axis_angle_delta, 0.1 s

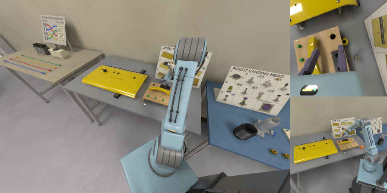R 505 -308 114, 61 39 -69, 54 -84 0, 52. Head -30 47. Camera 9 145 595, 59 -34 -73, -50 -87 0

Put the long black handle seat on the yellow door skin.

position: -3.8 -3.5 -0.5; rotation: -0.19 0.25 0.95 3.6
